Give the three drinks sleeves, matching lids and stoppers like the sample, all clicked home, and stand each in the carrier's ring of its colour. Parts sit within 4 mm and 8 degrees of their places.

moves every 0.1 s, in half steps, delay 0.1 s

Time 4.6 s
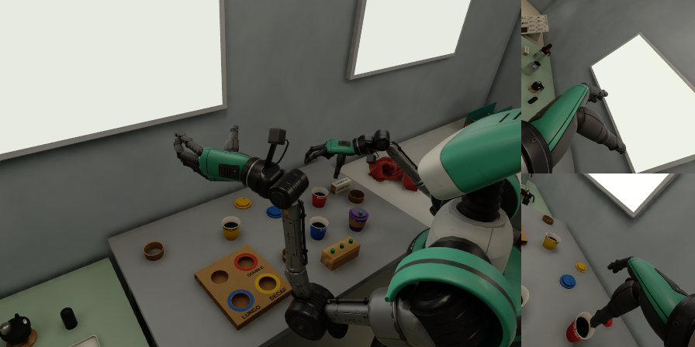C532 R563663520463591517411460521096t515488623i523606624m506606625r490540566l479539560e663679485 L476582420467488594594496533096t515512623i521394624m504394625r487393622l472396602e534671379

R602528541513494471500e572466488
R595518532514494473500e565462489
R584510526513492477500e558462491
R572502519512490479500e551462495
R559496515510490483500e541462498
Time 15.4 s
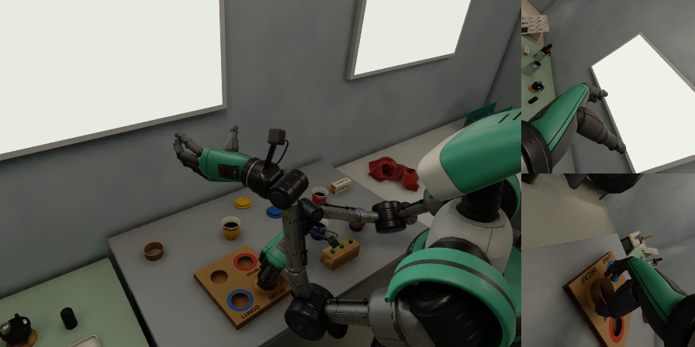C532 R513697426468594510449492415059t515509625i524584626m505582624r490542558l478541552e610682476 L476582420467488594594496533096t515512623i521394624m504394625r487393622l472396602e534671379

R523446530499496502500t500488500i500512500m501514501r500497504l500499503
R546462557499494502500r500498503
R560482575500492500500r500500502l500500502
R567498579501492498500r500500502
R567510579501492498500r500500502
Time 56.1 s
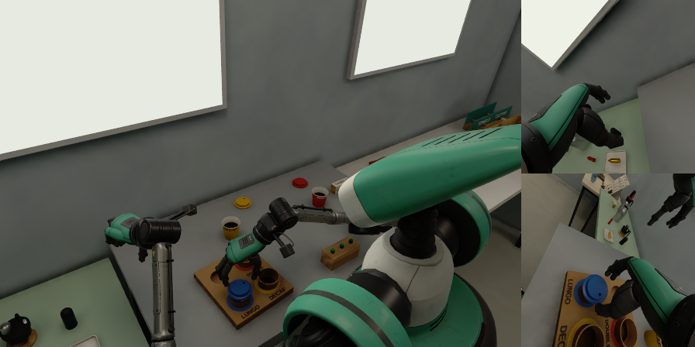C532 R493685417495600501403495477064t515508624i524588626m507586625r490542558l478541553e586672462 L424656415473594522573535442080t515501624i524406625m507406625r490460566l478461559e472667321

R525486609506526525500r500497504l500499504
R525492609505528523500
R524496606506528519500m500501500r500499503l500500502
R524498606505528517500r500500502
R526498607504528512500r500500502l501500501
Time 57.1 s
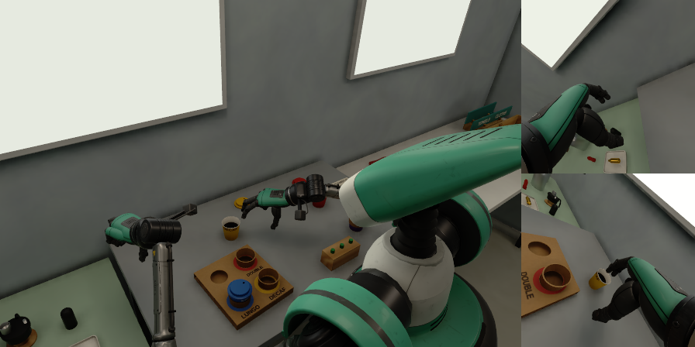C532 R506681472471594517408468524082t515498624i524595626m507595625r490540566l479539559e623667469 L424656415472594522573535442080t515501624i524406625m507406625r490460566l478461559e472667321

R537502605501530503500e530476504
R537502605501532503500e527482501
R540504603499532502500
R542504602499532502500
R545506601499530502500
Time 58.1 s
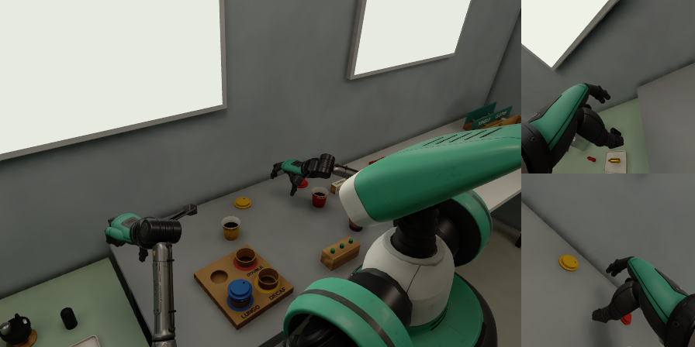C532 R529684526481594528435467569082t515498624i524595626m507595625r490540566l479539559e634659469 L424656415472594522573535442080t515501624i524406625m507406625r490460566l478461559e472667321

R552508599484528492500
R552510597480528491500
R552512597476526489500
R551516595474524489500
R544524579476520489500
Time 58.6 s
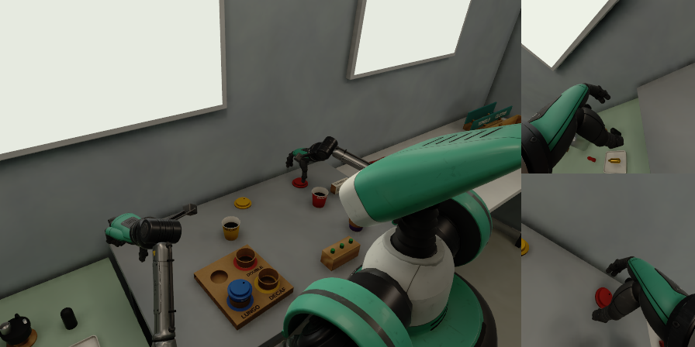C532 R544686552493599515453484587082t515498624i524595626m507595625r490540566l479539559e626658473 L424656415472594522573535442080t515501624i524406625m507406625r490460566l478461559e472667321

R534528561480516491500
R518520534487510493500
hold
hold
hold
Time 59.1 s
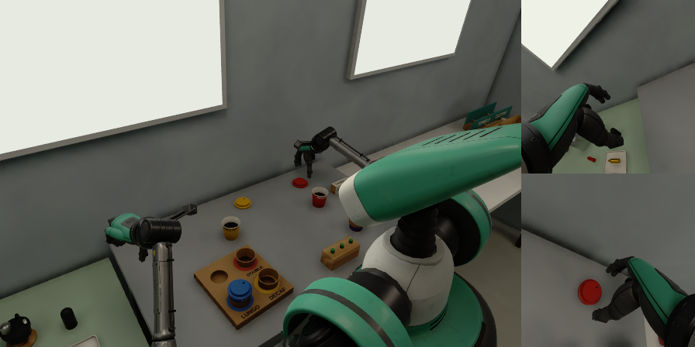C532 R551692564500600499463501593082t515498624i524595626m507595625r490540566l479539559e613655476 L424656415472594522573535442080t515501624i524406625m507406625r490460566l478461559e472667321

hold
hold
R493526502t500503500i500498500m500497500
R486552504t500509500i500492500m500492500
R487564502t499512500i500489500m500488500
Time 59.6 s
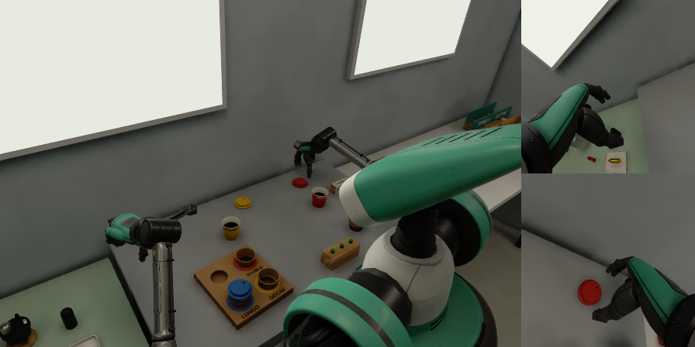C532 R551693564500600500463500593081t516498624i524595626m507595625r490540566l479539559e613655476 L424656415472594522573535442080t515501624i524406625m507406625r490460566l478461559e472667321

R491554501t499512500i500489500m500488500
R496542499t500511500i500489500m500488500
R500530500t500510500i500490500m500495500
R500516500t500503500i500495500m500495500
R501512498t500500499i500500499m500499500
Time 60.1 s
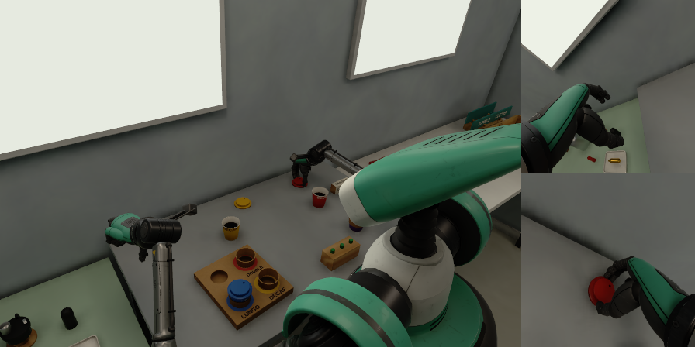C532 R549706565500600500463500593049t515514625i524578626m507578625r490540566l479539559e610659475 L424656415472594522573535442080t515501624i524406625m507406625r490460566l478461559e472667321

Rt501505500i500498500m500497500r500501498l500500499
Rt501511499i500495499m500495499r500500497l500500497
Rt501512499m500494500r500500497
Rt501514498i499494499m500493499r500500497l501500497
Ri499493499r500500497
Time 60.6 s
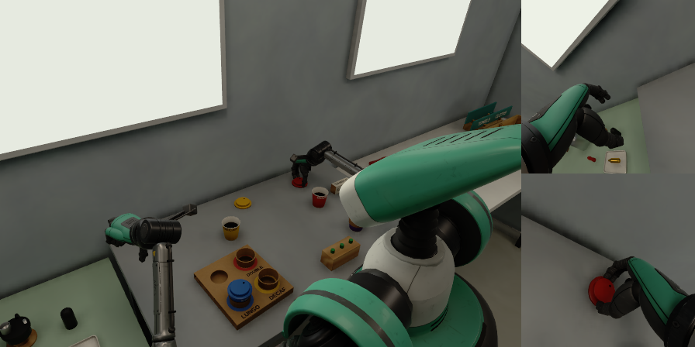C532 R549706565500600501463499593047t515515624i524577625m506577624r490540564l479539557e610659475 L424656415472594522573535442080t515501624i524406625m507406625r490460566l478461559e472667321

Rr500500497l501501498
Rm500493500r500500497l500500498
hold
R501506498r500501497l500500498
R503486497
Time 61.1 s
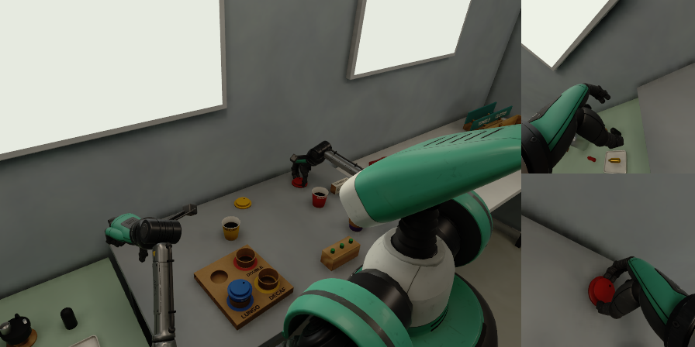C532 R549706565500600501463499593047t515515624i524577625m506576624r490540559l479540554e610659475 L424656415472594522573535442080t515501624i524406625m507406625r490460566l478461559e472667321

R506462496497500501500e519484507
R515434486496498505500r499501499l500501499
R530420470495494507500
R547426453495494509500
R559440442494494511500r500501499l500501499
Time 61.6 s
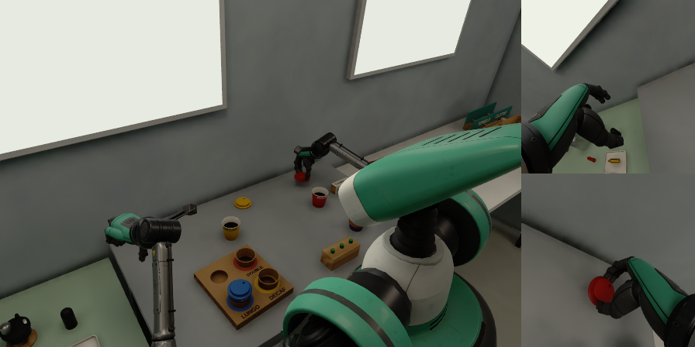C532 R551695562497600499462500592047t515515624i524577625m506576626r490541557l478541552e617656476 L424656415473594522573535442080t515501624i524406625m507406625r490460566l478461559e472667321

R566454434494494511500
R564464434495494509500
R551476446494494506500
R535484462494496504500e564442482
R529490472497496503500e551424488
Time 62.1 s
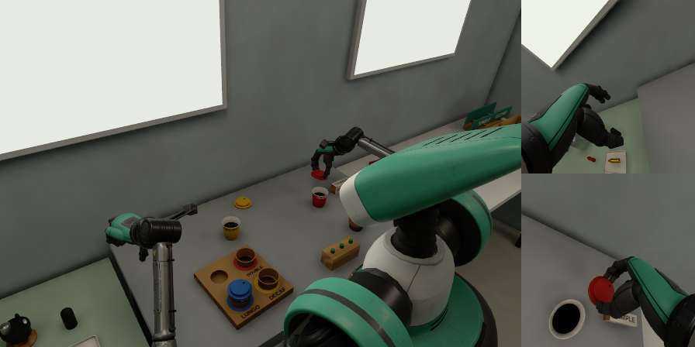C532 R566683546489599496457499590047t515515624i524577625m506576626r490542556l478542551e644647470 L424656415472594522573535442080t515501624i524406625m507406625r490460566l478461559e472667321

R524490475497496503500e544390490
R523492472497496503500e530344487
R529494466496498505500e514334479
R536498460496498505500e506368470
R534500470
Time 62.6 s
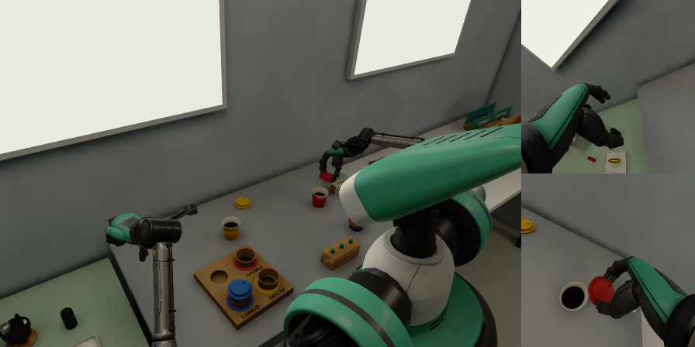C532 R572681538487599493454500589047t515515624i524577625m506576626r490542556l478542551e653616466 L424656415472594522573535442080t515501624i524406625m507406625r490460566l478461559e472667321

R520502486
R505500498
hold
hold
hold
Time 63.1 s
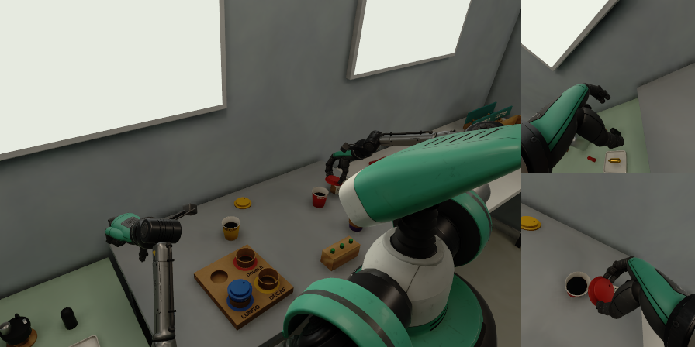C532 R576681535485599492454500589047t515515624i524577625m506576626r490542556l478542551e654606462 L424656415472594522573535442080t515501624i524406625m507406625r490460566l478461559e472667321

hold
hold
R472518488
R444536478
R443536475
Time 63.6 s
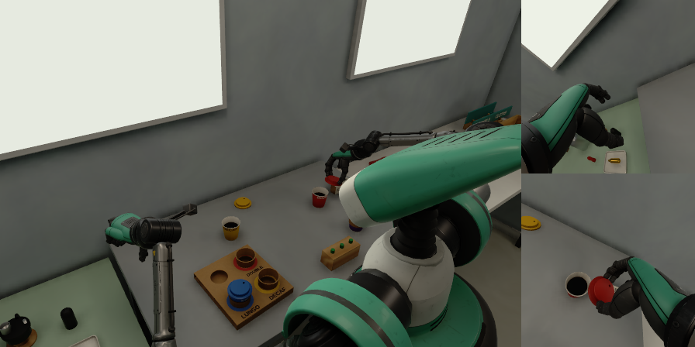C532 R575682534485599492454500589047t515515624i524577625m506576626r490542556l478542551e654607463 L424656415472594522573535442080t515501624i524406625m507406625r490460566l478461559e472667321

R460524481
R475512487
R483504488
R484500490503498497500
R484502492506498489500
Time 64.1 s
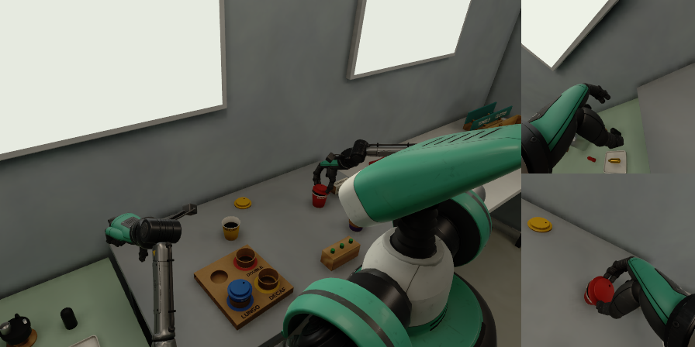C532 R565688529485599492454500589047t515515624i524577625m506576626r490542556l478542551e653619467 L424656415472594522573535442080t515501624i524406625m507406625r490460566l478461559e472667321

R487506493511500481500e496630499
R494508498513502477500
R494504498510500484500
R498506499
R503514499499500497500
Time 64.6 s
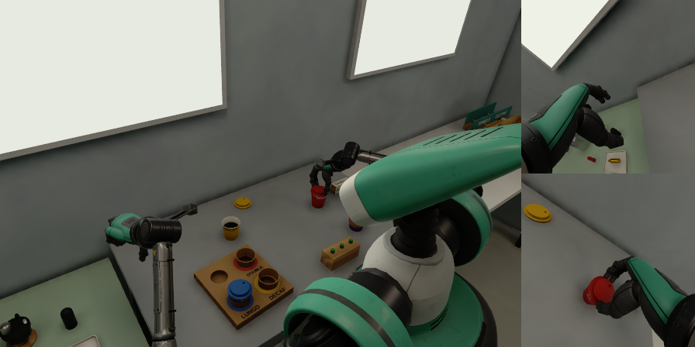C532 R562690528499600500454500589047t515515624i524577625m506576626r490542556l478542551e651641467 L424656415472594522573535442080t515501624i524406625m507406625r490460566l478461559e472667321

R502526501497500497500
R502540501493500495500
R502552501491500495500
R503554499
hold
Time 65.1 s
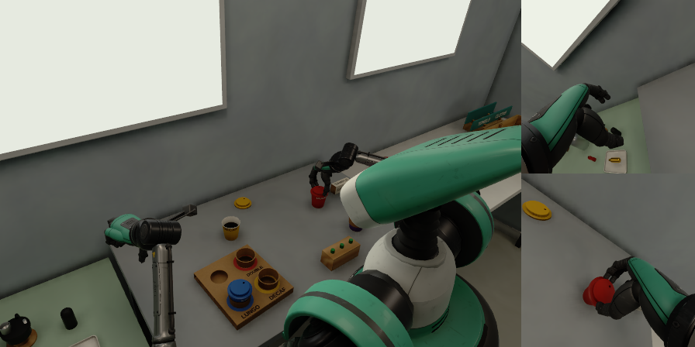C532 R562691529500600500454500589047t515513624i524575625m506575623r490542556l478542551e649644468 L424656414472593522573536442080t515501624i524406625m507406625r490460566l478461559e473667321

hold
hold
R505564498
R506572496
R506574496
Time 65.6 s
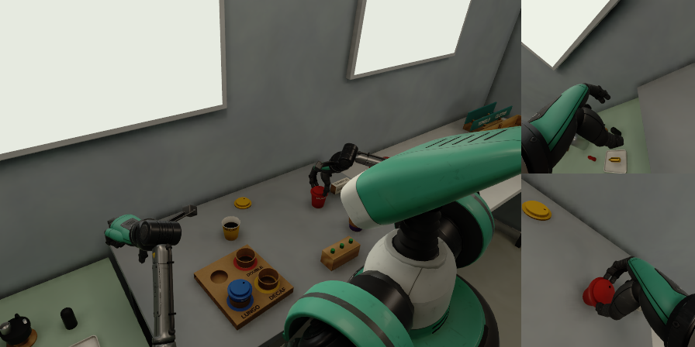C532 R562691529500600501454499589047t515511624i523574624m506573623r490542556l478542551e649645468 L425656414472593522573536442080t515501624i524406625m507406625r490460566l478461559e473667321

R499508510498500499500 L498504512
hold
hold
hold
L501498498
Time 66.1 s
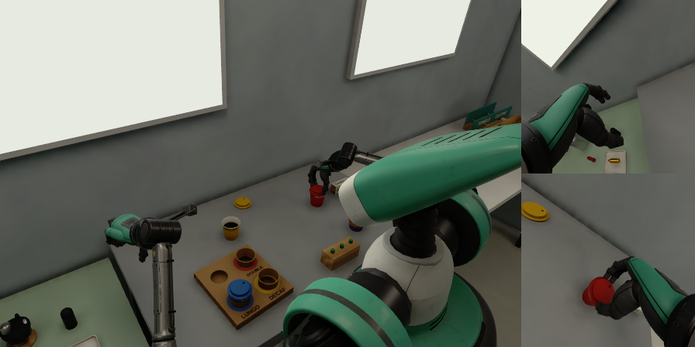C532 R561691531500600501454499589047t516513624i524575625m506574624r490542556l478542551e649645468 L424657415472594522573535442080t515501624i524406625m507406625r490460566l478461559e472667321

hold
hold
Rt500513499i499493499r500501500
hold
hold
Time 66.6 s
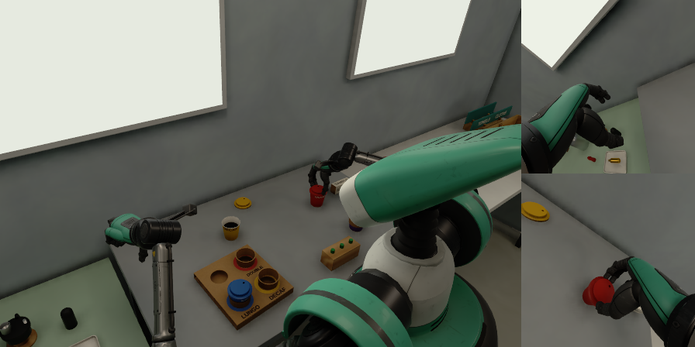C532 R562690530500600501454499589047t516514624i524576625m506575624r490542556l478542551e649645468 L424656415472594522573535442080t515501624i524406625m507406625r490460566l478461559e472667321

R502510501
R502508501
R502506501496500499500
R502502501
R502492501
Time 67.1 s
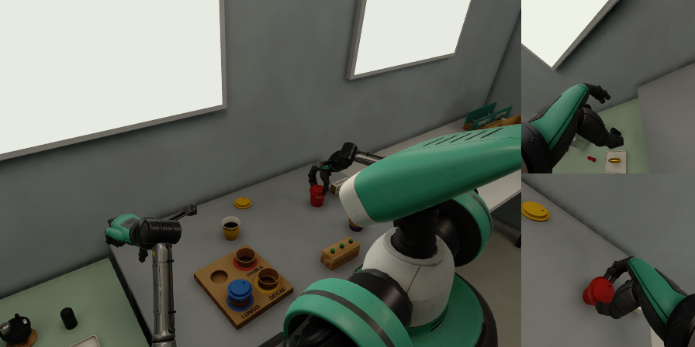C532 R562690530500600501454499589047t515514624i524576625m506575625r490543556l478542551e648645468 L424657415472594522573535442080t515501624i524406625m507406625r490460566l478461559e472667321

R496480494497498501500m500494498
R484466479499494502500
R468462459500488500500
R451464436500482500500
R438470418498478499500
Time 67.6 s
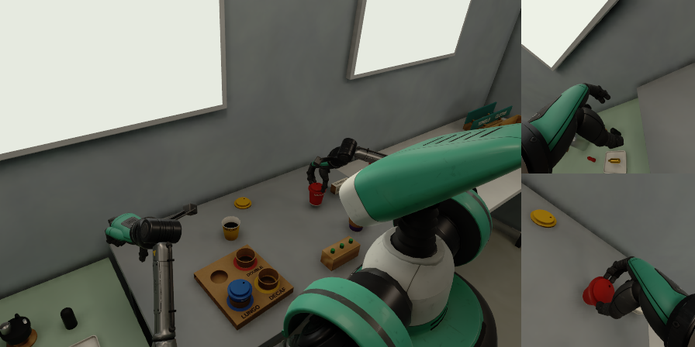C532 R558685526500600500450500587047t515514624i523576625m506575624r490543556l478542551e648644468 L424656415472594522573535442080t515501624i524406625m507406625r490460566l478461559e472667321

R432474412498476499500
R430476411500476500500
R432480412500474500500
R432482410499472502500
R432482410499472502500
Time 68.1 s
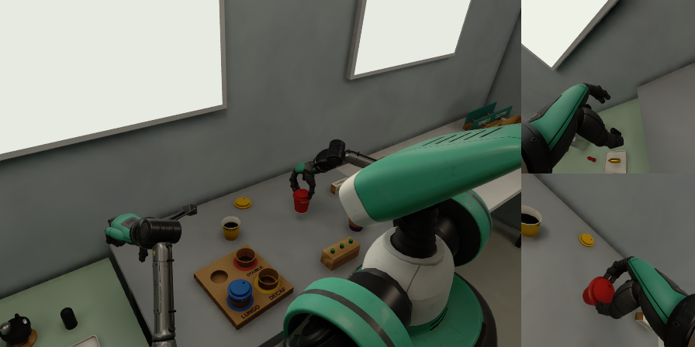C532 R541678504501600500433501574047t515514624i523576625m506575624r490543556l478542551e638653471 L424657415472594522573535442080t515501624i524406625m507406625r490460566l478461559e472667321

R432482410500474500500
R432482412498474499500
R430484411497472501500
R430486409499472502500
R432488410500472500500
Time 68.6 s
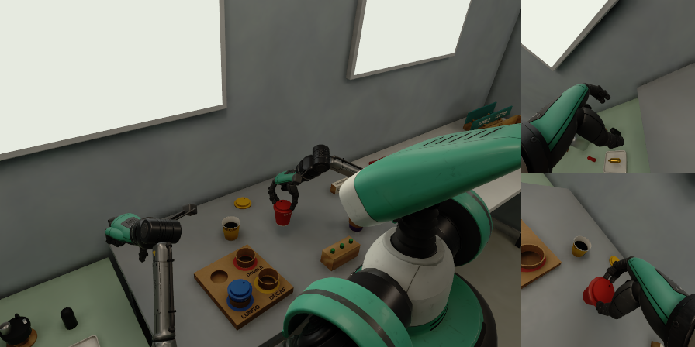C532 R523674481500600499417501556047t515514624i523576625m506575624r490543556l478542551e621661473 L424657415472594522573535442080t515501624i524406625m507406625r490460566l478461559e472667321

R432490410500474500500
R430492409499476502500
R430496409499476502500
R437504416499478502500
R448518431500482500500
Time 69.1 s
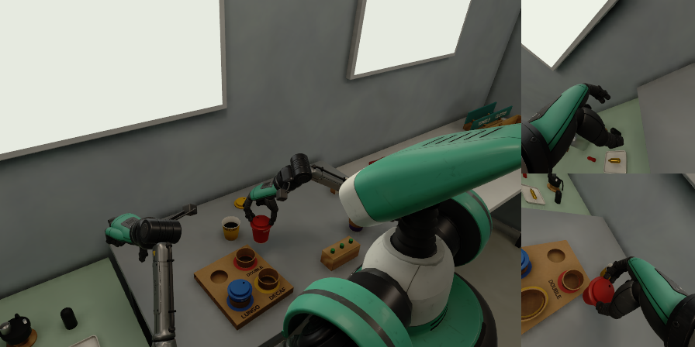C532 R504672458500600500406500535047t515514624i523576625m506575624r490543556l478542551e599665471 L424657415472594522573535442080t515501624i524406625m507406625r490460566l478461559e472667321

R464522451500486500500
R481514476
R496504494
hold
hold
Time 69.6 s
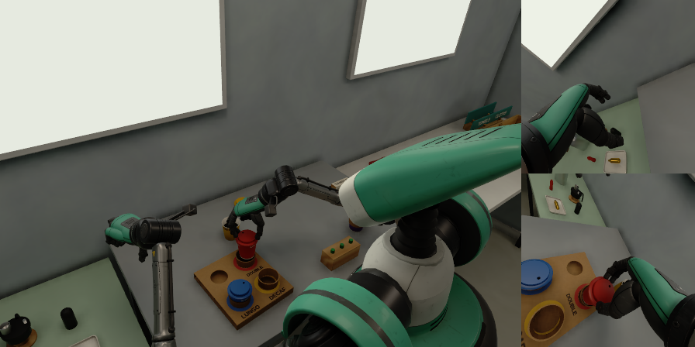C532 R496676447501600500403501525047t515514624i523576625m506575624r490543556l478542551e590667467 L424657415472594522573535442080t515501624i524406625m507406625r490460566l478461559e472667321

hold
hold
hold
hold
R495502502
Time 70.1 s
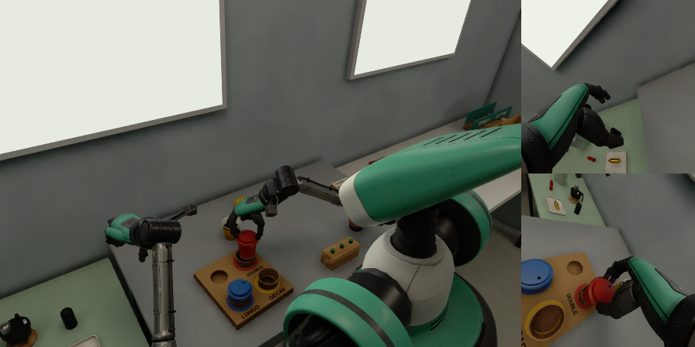C532 R496676447500600500403500525047t515514624i523576625m506575624r490543556l478542551e590667467 L424657415472594522573535442080t515501624i524406625m507406625r490460566l478461559e473667321

R492506506
R492516504
R497526501
R500530500
R502526501
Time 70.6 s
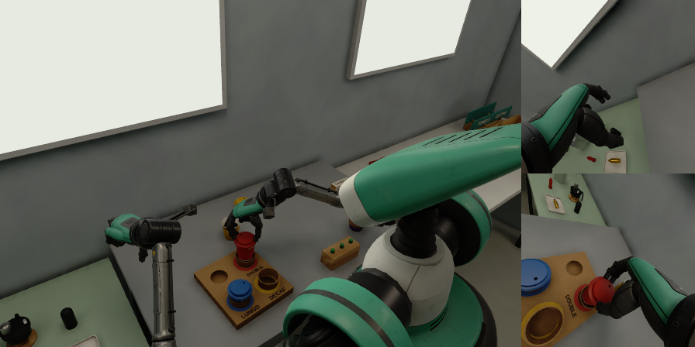C532 R494679448500600499403501525047t515514624i523576625m506575624r490543556l478542551e591668467 L424657415472594522573535442080t515501624i524406625m507406625r490460566l478461559e473667321

R500516500
hold
R498500495e501496503
R497498490
hold
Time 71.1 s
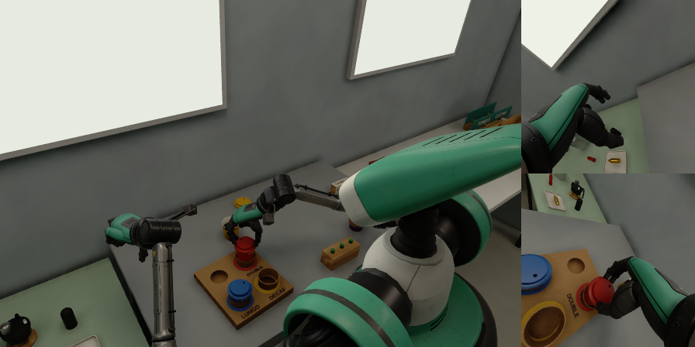C532 R494683448500600500403500525047t515514624i523576625m506575624r490543556l478542551e592669466 L424657415472594522573535442080t515501624i524406625m507406625r490460566l478461559e473667321

hold
R502486501
R501472503
R501464504
R502464505
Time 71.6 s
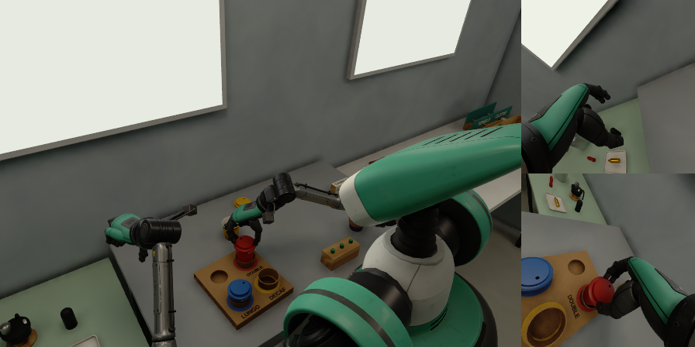C532 R494680447500600500403500525047t515514624i523576625m506575624r490543556l478542551e591668467 L424657415472594522573535442080t515501624i524406625m507406625r490460566l478461559e473667321

R503476503
hold
R500498500
hold
hold
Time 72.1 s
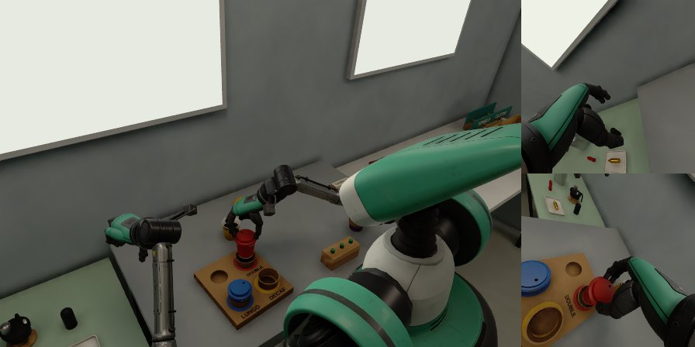C532 R495675448500600500403500525047t515514624i523576625m506575624r490543556l478542551e589666468 L424657415472594522573535442080t515501624i524406625m507406625r490460566l478461559e473667321

hold
hold
hold
R500520500
R500538500
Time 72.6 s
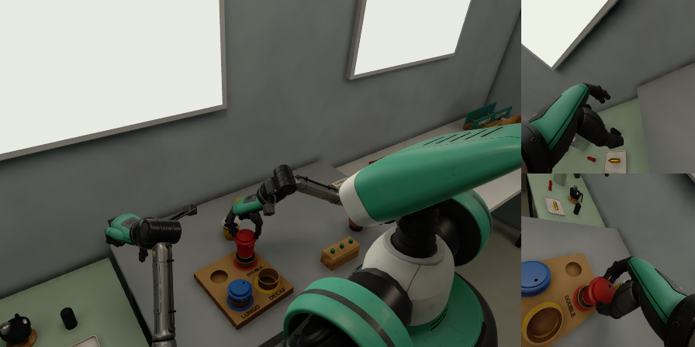C532 R494675448500600500403500525047t515514624i523576625m506575624r490543556l478542551e589666468 L424657415472594522573535442080t515501624i524406625m507406625r490460566l478461559e473667321

R500548500
R500544500
R503540499
R503534499
R500522500
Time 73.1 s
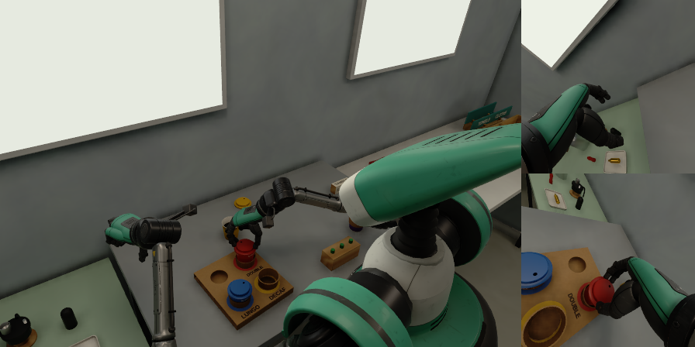C532 R494686448500600500403501525047t515514624i523576625m506575624r490543556l478542551e593670466 L424657415472594522573535442080t515501624i524406625m507406625r490460566l478461559e473667321

R500514500
R500506500
hold
hold
hold
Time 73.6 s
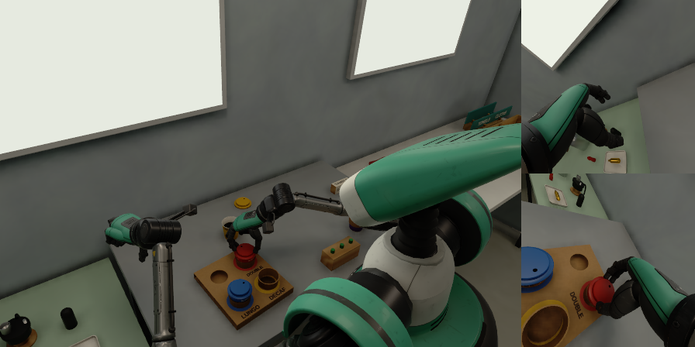C532 R494690448500600500403500525047t515514624i523576625m506575624r490543556l478542551e594671465 L424657415472594522573535442080t515501624i524406625m507406625r490460566l478461559e473667321

hold
hold
hold
hold
hold
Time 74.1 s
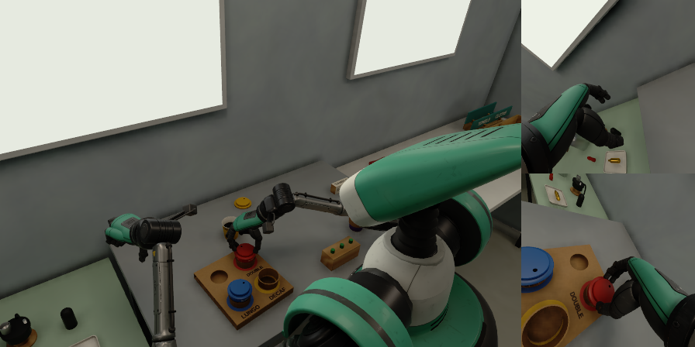C532 R494690448500600500403500525047t515514624i523576625m506575624r490543556l478542551e595671465 L424657415472594522573535442080t515501624i524406625m507406625r490460566l478461559e473667321

hold
hold
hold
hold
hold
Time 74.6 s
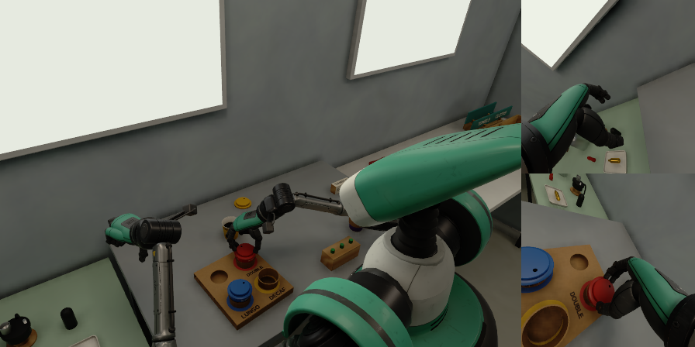C532 R494690448500600500403500525047t515514624i523576625m506575624r490543556l478542551e595671465 L424657415472594522573535442080t515501624i524406625m507406625r490460566l478461559e473667321

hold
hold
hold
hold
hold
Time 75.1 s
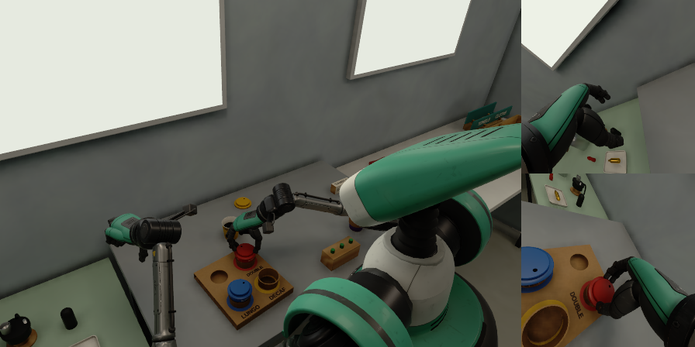C532 R494690448500600500403500525047t515514624i523576625m506575624r490543556l478542551e595671465 L424657415472594522573535442080t515501624i524406625m507406625r490460566l478461559e473667321

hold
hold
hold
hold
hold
